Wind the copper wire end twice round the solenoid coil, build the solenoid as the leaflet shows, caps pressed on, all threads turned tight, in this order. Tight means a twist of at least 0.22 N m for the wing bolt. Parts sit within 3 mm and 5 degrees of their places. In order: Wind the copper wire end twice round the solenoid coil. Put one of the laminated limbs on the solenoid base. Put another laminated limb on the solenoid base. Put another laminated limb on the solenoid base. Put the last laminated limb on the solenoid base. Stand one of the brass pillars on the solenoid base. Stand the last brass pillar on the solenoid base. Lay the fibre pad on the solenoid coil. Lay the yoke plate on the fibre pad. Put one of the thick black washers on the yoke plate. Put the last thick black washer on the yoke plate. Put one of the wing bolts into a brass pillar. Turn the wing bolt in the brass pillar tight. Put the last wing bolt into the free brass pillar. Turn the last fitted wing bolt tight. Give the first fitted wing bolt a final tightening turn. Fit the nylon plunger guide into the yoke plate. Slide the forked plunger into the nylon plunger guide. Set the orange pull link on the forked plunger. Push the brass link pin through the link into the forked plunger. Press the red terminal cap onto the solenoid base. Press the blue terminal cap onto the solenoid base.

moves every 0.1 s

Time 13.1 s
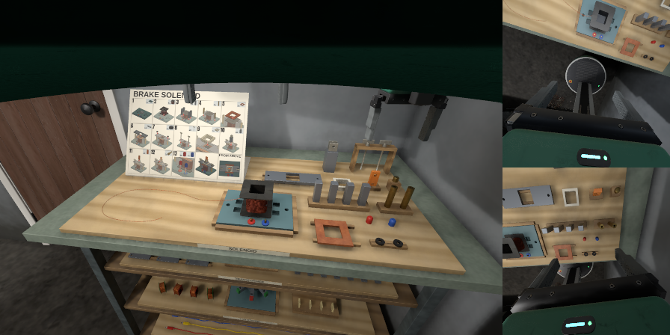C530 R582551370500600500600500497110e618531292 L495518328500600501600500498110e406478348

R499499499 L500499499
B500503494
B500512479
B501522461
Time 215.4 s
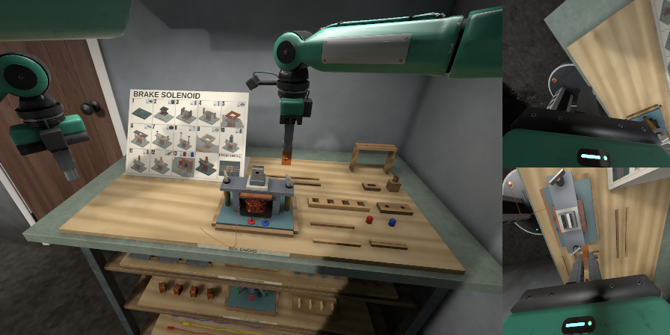C530 R520560380500600500513500599010e592499321 L399569359500600501575499566000e327526301

R455483486
R462488488
R477499492
R492508497
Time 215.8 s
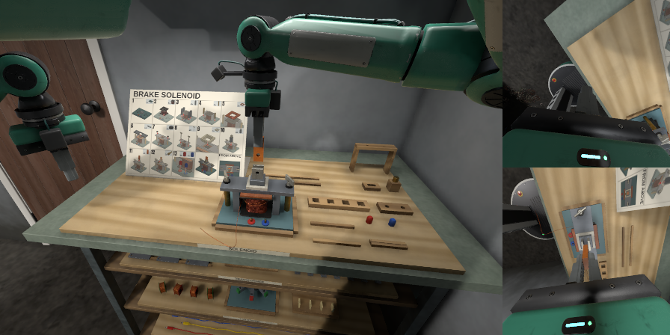C530 R504556375500600500513500599010e584506327 L399569360500600501575499566000e327526301

R500507499
hold
hold
hold
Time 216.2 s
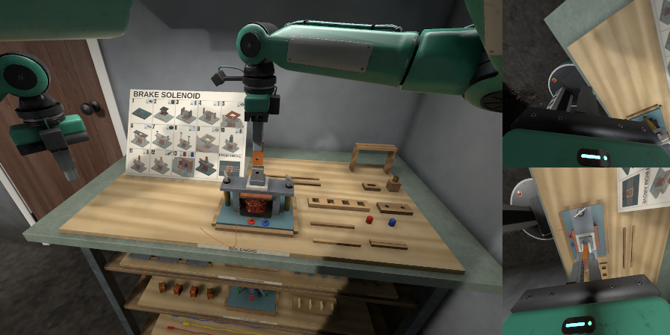C530 R505558375500600500513500599010e584507327 L399569359500600501575499566000e327526301

hold
hold
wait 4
R500499498
hold
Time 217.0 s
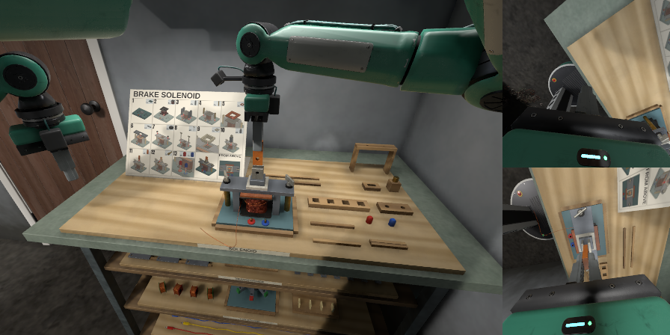C530 R504558375500600500513500599010e584507326 L399569359500600501575499566000e327526301

hold
R500499499
hold
R500500499
R500503499500501500500
R500504499
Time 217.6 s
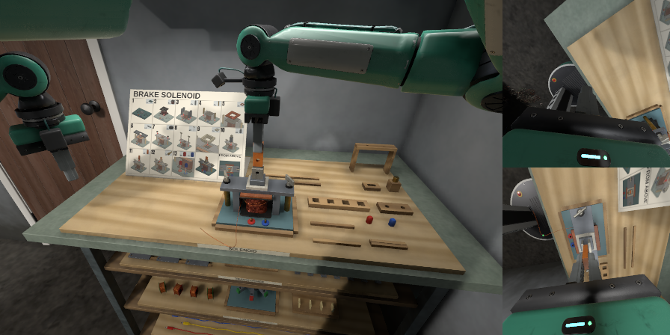C530 R505560375500600500514500599010e584507326 L399569359500600501575499566000e327526301

R500504499
R500503499
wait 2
R500499499
hold
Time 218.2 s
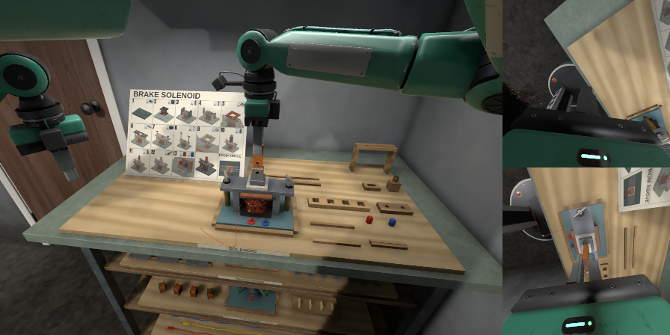C530 R505561375500600500514500599010e584508326 L399569359500600501575499566000e327526301

R500504499
R500512499
R500515499
R500513499
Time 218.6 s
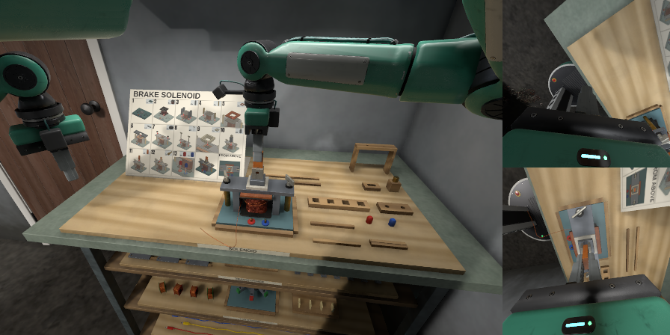C530 R505566375500600500514500599010e583509325 L399569359500600501575499566000e327526301

R500508499
hold
R500500499501500500510
hold
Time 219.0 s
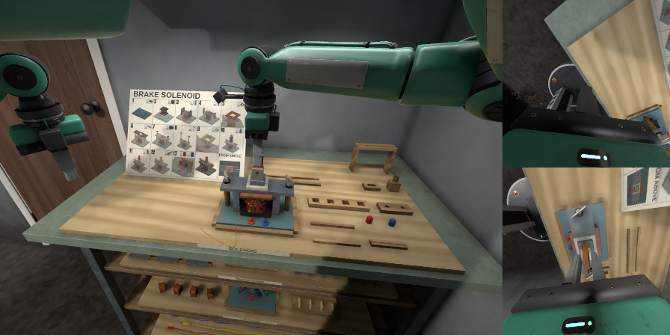C530 R505568375500600500514500599020e583509324 L399569359500600501575499566000e327526301

hold
hold
R500494499
R500484499
R501471499500501500500
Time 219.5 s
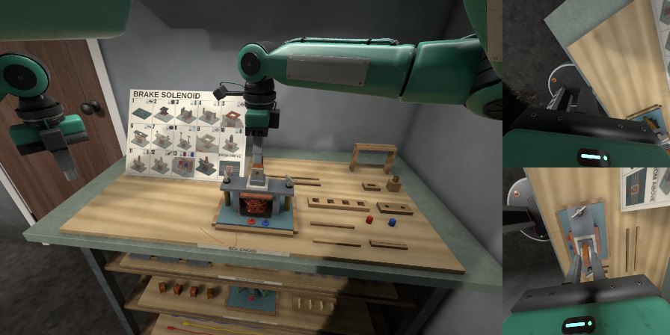C530 R505565375500600501514499599020e583508325 L399569359500600501575499566000e327526301

R505458500
R517461503499502499500
R535477507498505498500
R546495509498506497503
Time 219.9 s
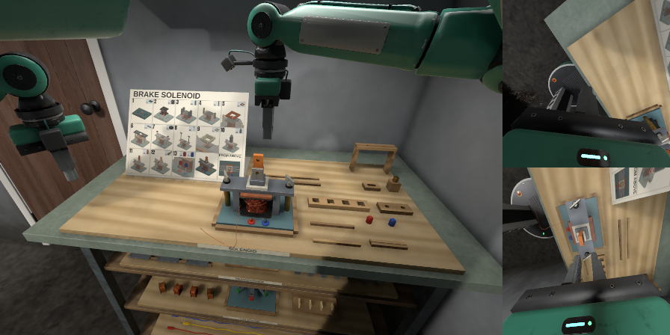C530 R513550377501600499518500598020e589501325 L399569360500600501575499566000e327526301

R549510509498506497500
R550517510498507497500
R550519510498507497500
R549519510498507497500
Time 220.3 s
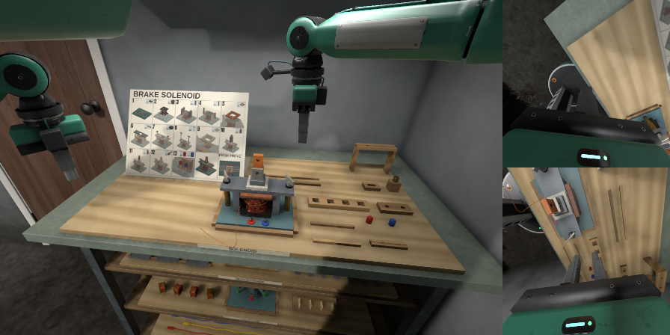C530 R535557382505600496528503596023e597494318 L399569359500600501575499566000e327526301

R548518510499506497500
R549518509499506496503
R549518509499507496500
R548518510499507497500
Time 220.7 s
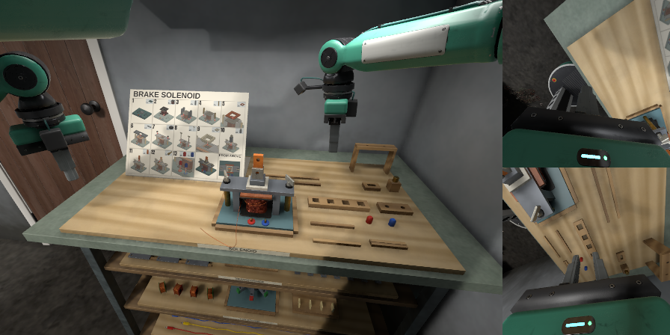C530 R557565387509599492538503592026e600490314 L399569359500600501575499566000e327526301

R549518510499506496500e502495501
R549518510499506496500e500498503
R549517510500507496500
R547518509500507496503
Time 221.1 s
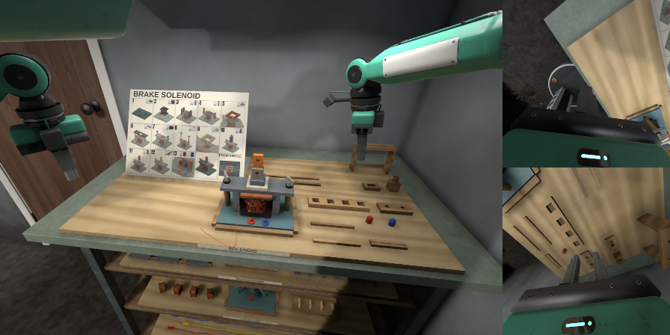C530 R579574392513599489547503588026e600489314 L399569360500600501575499566000e327526301

R548518510499506496500
R548517510499506496500
R548518511500506496500
R546518510500506496500 L499500499
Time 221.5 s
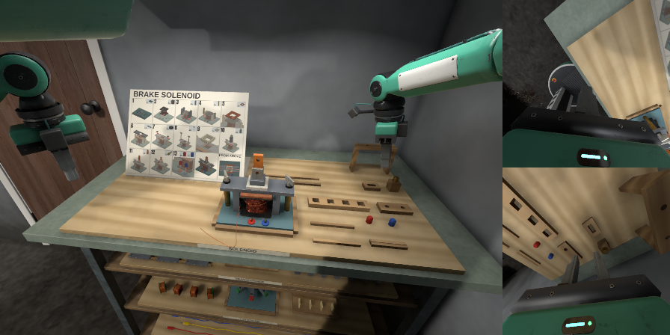C530 R602582397517598486556502583029e597493318 L399569359500600501575499566000e327526301

R541517509500506496500
R529516507500504497500
R512514503
R501510500
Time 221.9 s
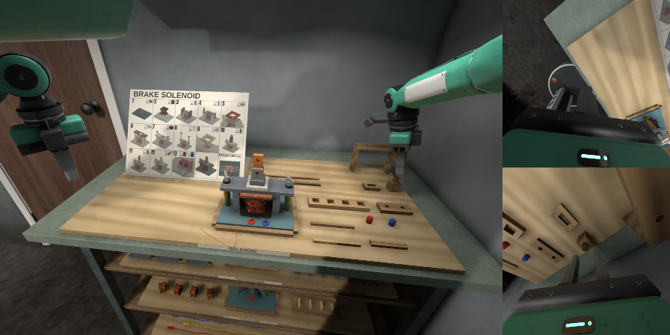C530 R615590400520597484561500579029e591498325 L399569360500600501575499566000e327526301

hold
hold
hold
hold
hold
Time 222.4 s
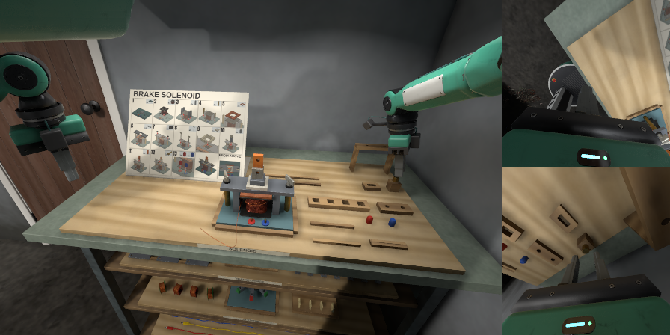C530 R615591400520597485561500579029e591498325 L399569359500600501575499566000e327526301

hold
R498498499
R498498499
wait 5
R499505500500500499500
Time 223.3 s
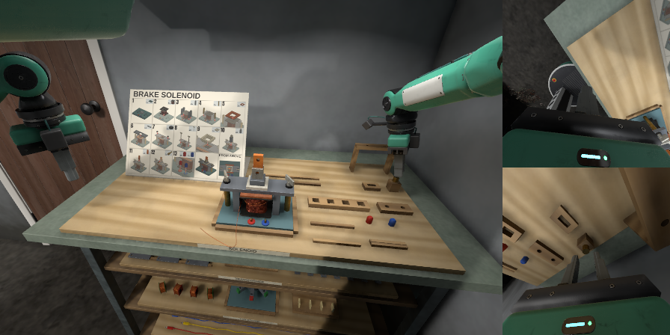C530 R615591400520597485561500579029e591498325 L399569359500600501575499566000e327526301

R499513500
R498514500
R499511499
R499506499
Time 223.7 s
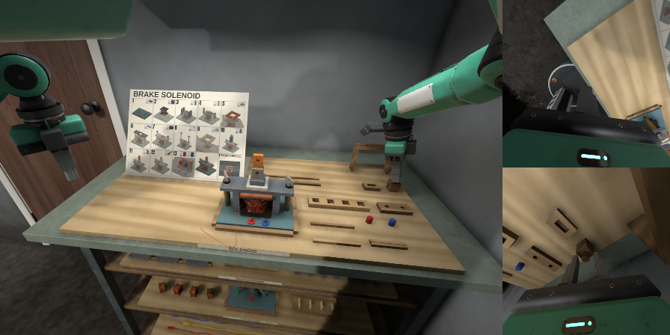C530 R614597401521597485561500579029e587501327 L399569360500600501575499566000e327526301

R499500498500501500471
hold
R499498499
hold
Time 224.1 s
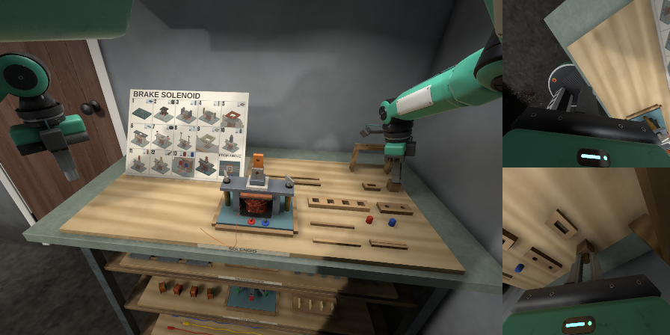C530 R614598400520597484561500579014e587502328 L399569359500600501575499566000e327526301

R499497499
R499489499
R499478499
R498465498501500500500
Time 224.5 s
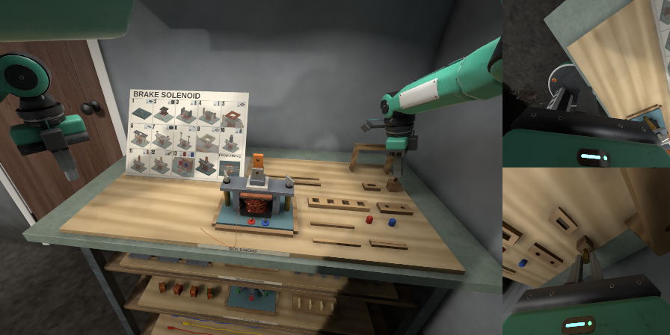C530 R614592401521597485561499579014e589500326 L399569360500600501575499566000e327526301

R494456496503501500500
R482461489507504500500e525474473
R468472483512507499500
R459486479516508500500
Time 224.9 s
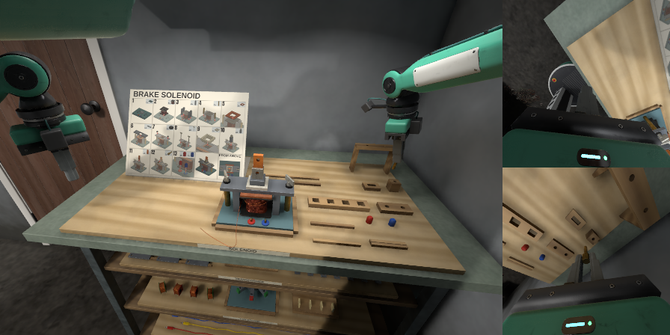C530 R605577396522598497567487573014e601488314 L399569359500600501575499566000e327526301

R456495477518509501500
R455499477518510502500
R454500477518510503500
R454499477518510503500
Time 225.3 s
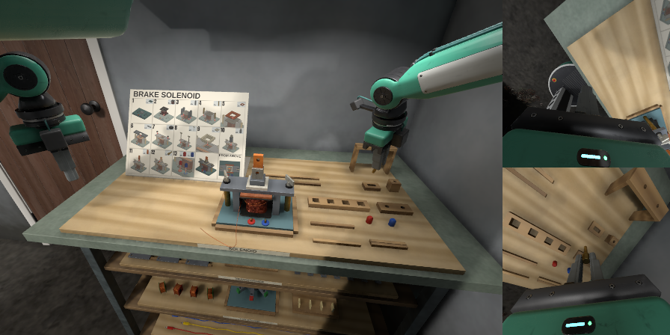C530 R588577387521596518576472559014e607481300 L399569359500600501575499566000e327526301

R453498477518509504500
R454498477519509504500
R455498477519509505500
R455497477518509505500
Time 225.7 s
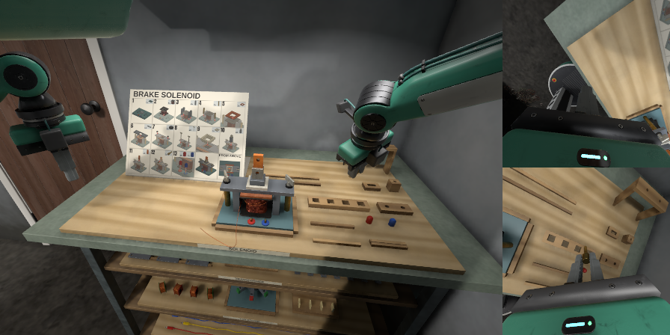C530 R568576377519589542584463539014e608479293 L399569359500600501575499566000e327526301

R455497478518509505500
R455497478519508506500
R456496477519508507500e489528481
R456496477518507508500
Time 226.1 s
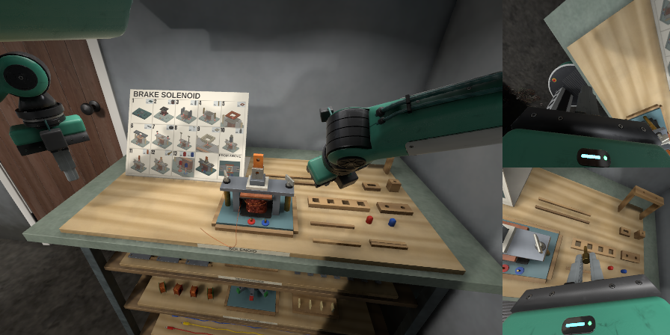C530 R546575366518574565592465515014e605489285 L399569359500600501575499566000e327526301

R456496478518507508500
R456496477518507508500
R455495477519506508500
R455495477519505508500e469536468
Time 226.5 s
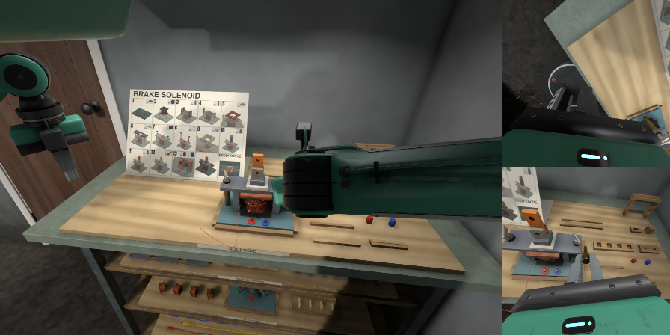C530 R526574355516556581597476497014e594506271 L399569359500600501575499566000e327527301

R456495477518504508500e468532471
R456495477518504509500e466529471
R456496479518503510500e465527475
R461498494517502509500e466527487
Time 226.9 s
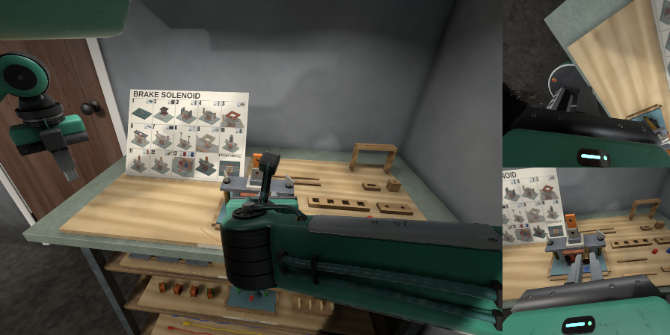C530 R507573346514535593599492487014e579520258 L399569359500600501575499566000e327526301

R469501512515501508500e470526501
R485504528509501505500e482519513
R500505536
R505503529
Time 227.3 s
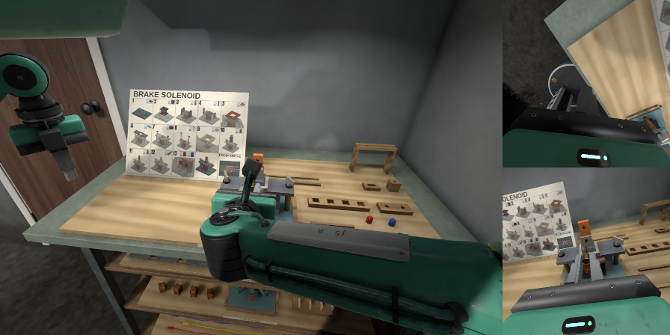C530 R502574359514525596599500485014e570529262 L399569360500600501575499566000e327526301

R504501516
R502500505
R500499500
hold
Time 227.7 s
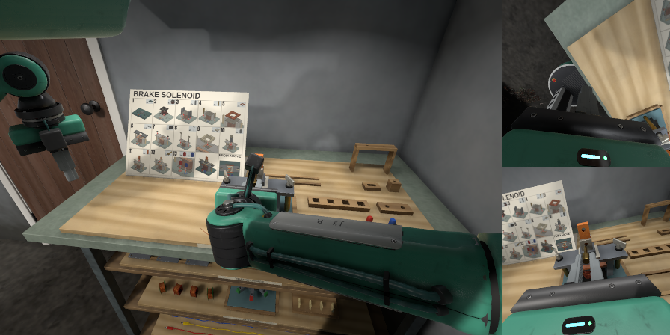C530 R502575362514525596599500486014e570529264 L399569359500600501575499566000e327526301

hold
hold
hold
R501500498
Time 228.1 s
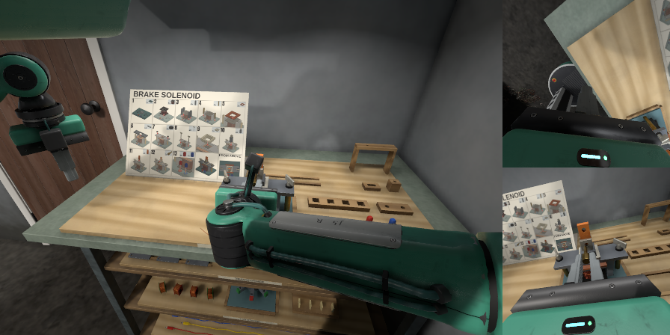C530 R502575362514525596599500486014e570529264 L399569360500600501575499566000e327526301

R502500498
hold
hold
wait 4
R501500500
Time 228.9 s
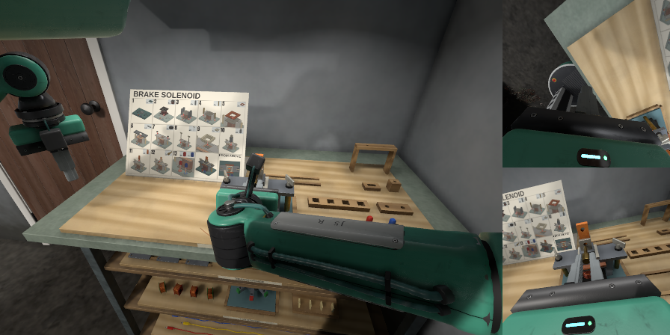C530 R503575362514525596599500486014e570529264 L399569359500600501575499566000e327526301

R501499502
R501499503
R501499503
R501499503
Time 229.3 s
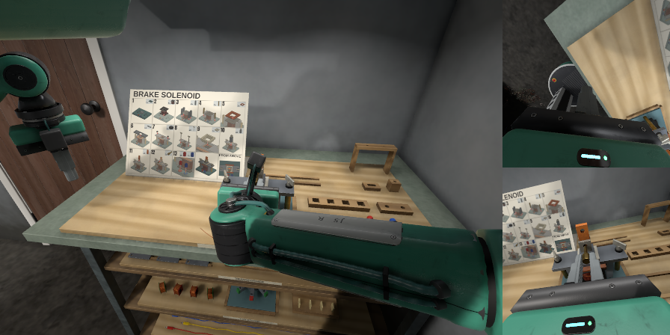C530 R503575363514525596599500486014e570529265 L399569359500600501575499566000e327526301

R501499504
R501499504
R501499504
R501499503
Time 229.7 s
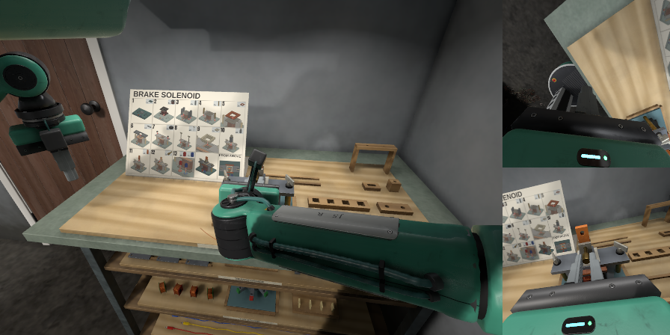C530 R504575366514525596599500486014e570530266 L399569359500600501575499566000e327526301

hold
hold
hold
R500499497
R500500496
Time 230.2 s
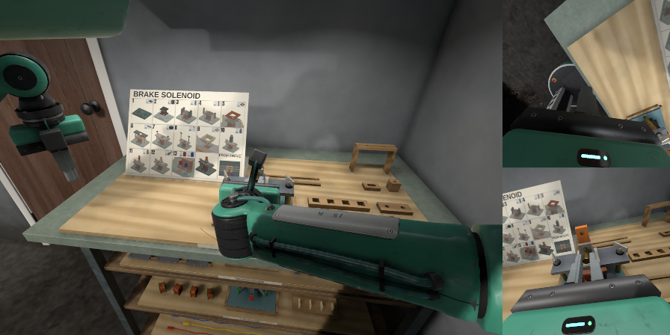C530 R504575365514526596599500486014e570530266 L399569359500600501575499566000e327526301

R500500499
R501499503
R501499505
R501499504
